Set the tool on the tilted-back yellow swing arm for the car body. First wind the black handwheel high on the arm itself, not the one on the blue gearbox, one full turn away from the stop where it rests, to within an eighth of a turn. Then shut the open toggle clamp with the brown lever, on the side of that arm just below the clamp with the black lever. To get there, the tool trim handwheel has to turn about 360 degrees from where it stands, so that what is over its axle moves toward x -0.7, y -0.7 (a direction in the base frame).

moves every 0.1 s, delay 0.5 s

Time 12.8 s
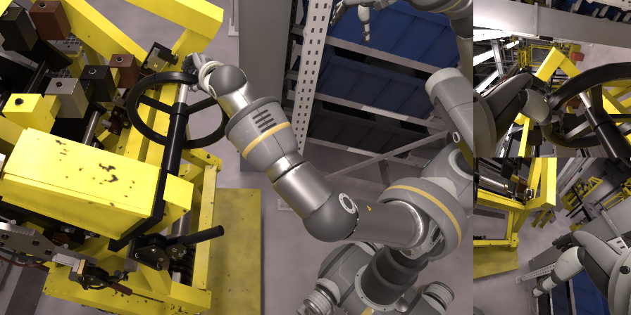C552 R565641456500600500433500574081t513490603i518589604m503590605r489590602l476588586e643641466 L470656427437573527486523404022t513478604i518445605m503444605r489445602l477448592e537656334

L521523500499501516500
L519524499498501514500e527478496
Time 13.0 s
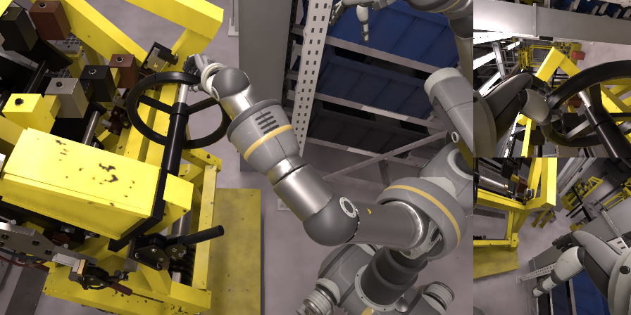C552 R565642456500600500433500574081t513490603i518589604m503590605r489590602l476588586e643641466 L473657427430565528482522404020t512477604i517446605m504444605r489444602l477448592e539656330

L516522499498501511500e512493494
L512520500499502508500t507464483i501519492e492514489
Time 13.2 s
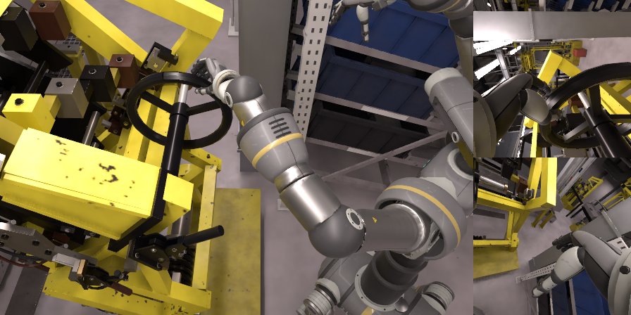C552 R565642456500600500433500574081t513490603i518589604m503590605r489590602l476588586e643641466 L478661426421555529478519404020t511478604i516446605m504444606r489444602l477449592e542656324

L509517499500501508500t508464483l500502500e481529485
L508517499499501508500e479533487
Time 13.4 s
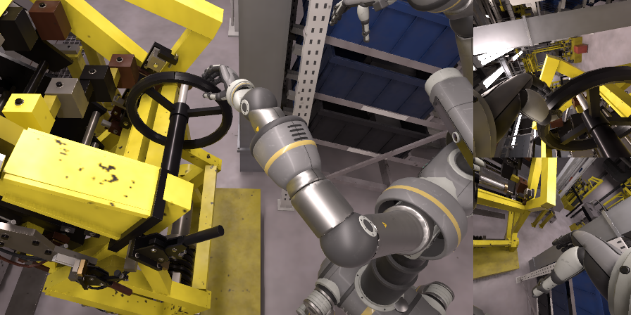C552 R565641456500600500433500574081t513490603i518589604m503590605r489590602l476588586e643641466 L481664426417547529476517404020t511478604i516446605m503445605r490444602l477449592e548652322

L508517500499500508500e481531489
L508518500499500508500
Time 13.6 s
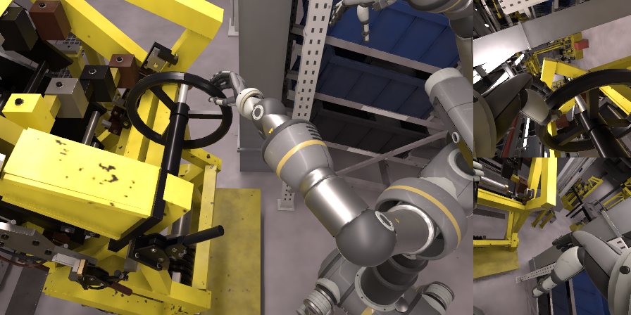C552 R566641456500600500433500574081t513490603i518589604m503590605r489590602l476588586e643641466 L485669426412537529474511404020t511478604i516446605m503445605r490444602l477449592e551649321

L507530500499501514500
L506543500498501521500
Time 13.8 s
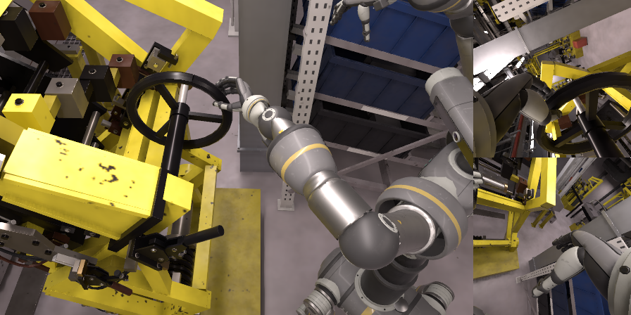C552 R565641456500600500433500574081t513490603i518589604m503590605r489590602l476588586e643641466 L486671426410533530472510405020t511478604i516446605m503445605r490444602l477448592e547655318

L501550500498500525500
L494549500498499526500t509464482m501509496r500504499
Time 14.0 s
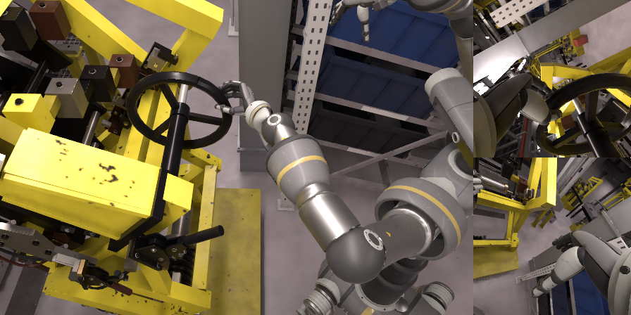C552 R565642456500600500433500574081t513490603i518589604m503590605r489590602l476588586e643641466 L487673426408526530471508405020t511478604i516446605m503445605r490444602l477449592e543662316

L488548499498499525500
L483545499499499525500t508465483i501518493l501506498
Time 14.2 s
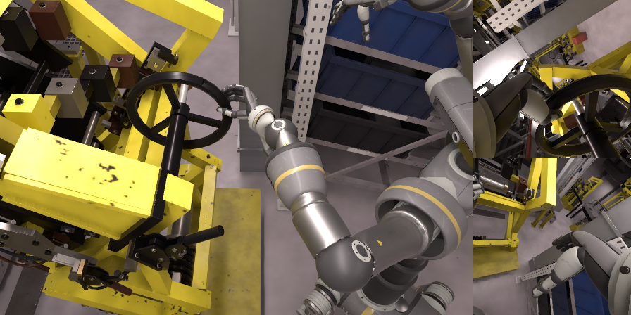C552 R565641456500600500433500574081t513490603i518589604m503590605r489590602l476588586e643641466 L488676426406519530471504405020t511478604i516446605m503445605r490445602l477449592e538669314

L479542500499498524500
L477537500499498522500
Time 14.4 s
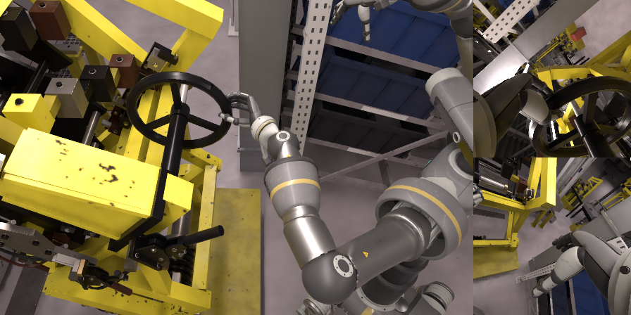C552 R566641456500600500433500574081t513490603i518589604m503590605r489590602l476588586e643641466 L488687426405497530470496405018t511478604i516447604m503447605r490446602l476447592e533682314

L478531500499499518500t505478492i501512496m500505499r500502500l501504499
L482524500499500513500t501495499i500503499m500501500r500499500l500501500
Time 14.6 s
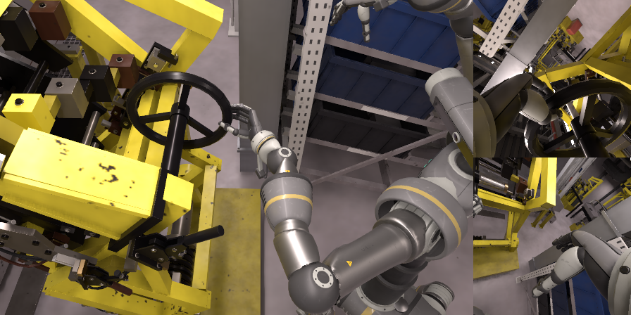C552 R566641456500600500433500574081t513490603i518589604m503590605r489590602l476588586e643641466 L487693426406483529472490404017t512477604i516447604m503447604r490446602l476446592e530691314

L488519500499500509500t500501500i500499500m500499500l500499500
L494513500t500501500m500498500r500498500l500498500
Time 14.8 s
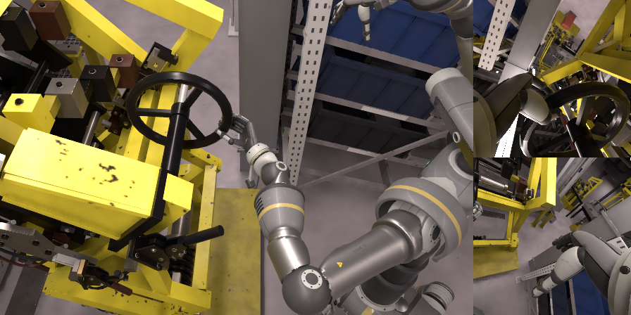C552 R566641456500600500433500574081t513490603i518589604m503590605r489590602l476588586e643641466 L483700426410466528476484404016t512475604i516447605m503448604r490447601l476446592e527694317

Lr500498500l500498500
L500503499500500500500t502499499i500500499m500499499r500498500l500498500
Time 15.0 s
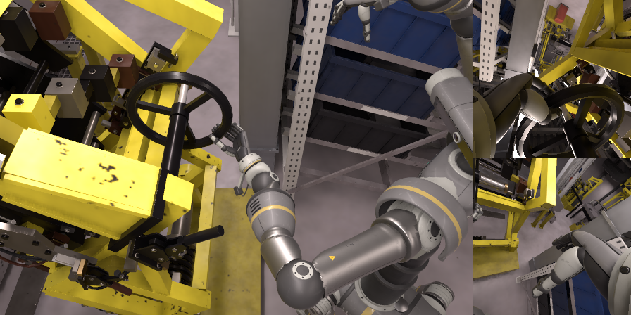C552 R566641456500600500433500574081t513490603i518589604m503590605r489590602l476588586e643641466 L478705426417452527480480404015t512475603i516447605m503448604r490448601l476446592e525694321

Lt502501499i500497499m500497499r500496500l500496500
Lt502506500i500493500m500492500r500492500l501491500
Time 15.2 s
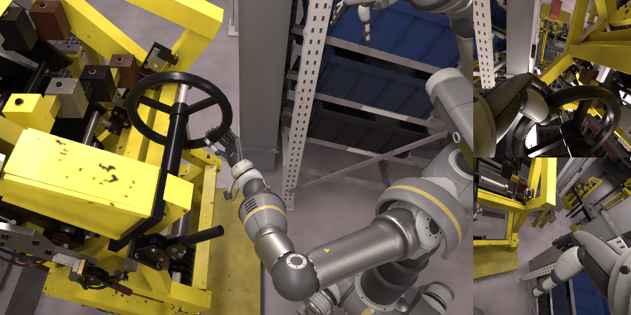C552 R566641456500600500433500574081t513490603i518589604m503590605r489590602l476588586e643641466 L475708427421444527483478404017t511476604i516446605m503448605r490448601l475446592e524694324

Lt502508500i501489500m501489500r500491501l500489500
Li502493501m500492501l501493500
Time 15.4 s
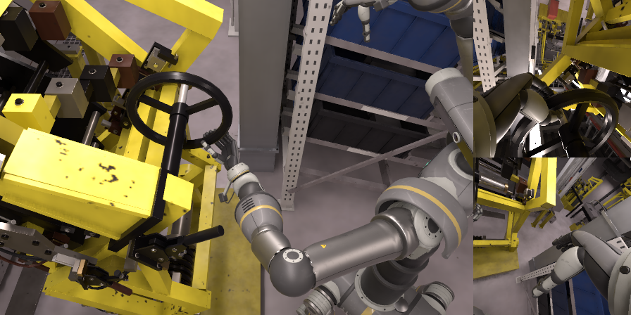C552 R565642456500600500433500574081t513490603i518589604m503590605r489590602l476588586e643641466 L473710427423443527483478404022t510480604i516444605m503446605r490446601l476445592e524694325

Lt500502500i502498500m500497500
L502501500t499502500i501500500m500499500r500497500l501498500
